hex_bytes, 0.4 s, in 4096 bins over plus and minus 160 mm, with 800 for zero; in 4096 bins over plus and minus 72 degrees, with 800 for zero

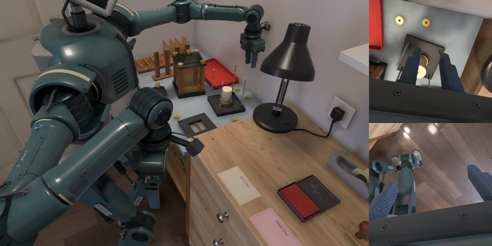R -60 522 390, 0 100 -1, -5 -1 -100, 110. L 283 610 1070, 9 100 2, 40 -2 -92, 30. Base. Camera 1597, 0 67 75, 100 0 0

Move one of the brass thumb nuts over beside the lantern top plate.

8008008008008008000008D6772A8C80B86C790BA0800800800
